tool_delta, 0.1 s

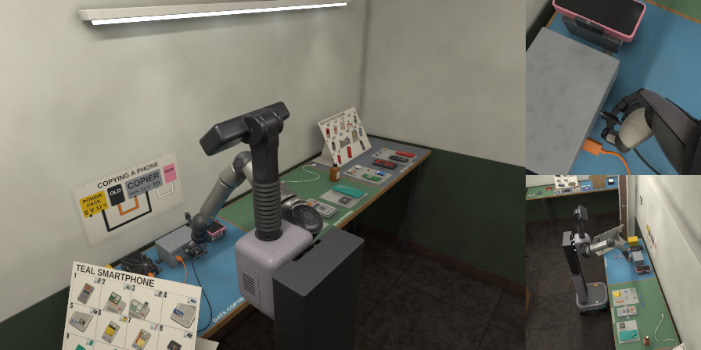R -339 881 1100, -74 66 -9, 57 69 44, 0, tips 14 29 90, 16 46 91, 5 38 52, -8 36 47. Base. Camera 917, -2 44 90, 100 5 0

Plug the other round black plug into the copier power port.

R505499502500500500499t505523483i505479483m500500499r500500500
